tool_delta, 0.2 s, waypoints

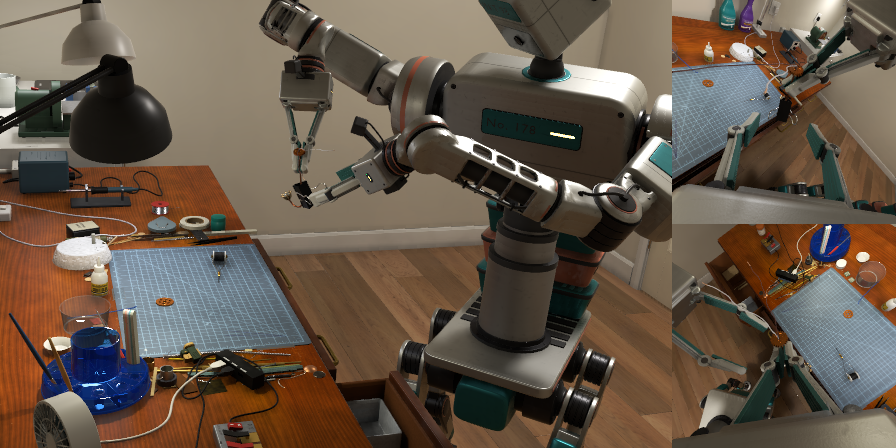R -31 474 1570, -1 86 -51, -99 6 11, 2. L 32 501 1531, -58 53 62, 54 -32 78, 80. Camera 745, 3 35 94, 100 -8 0

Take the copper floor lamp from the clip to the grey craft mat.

R500500500500500500498 L500499510499500501493
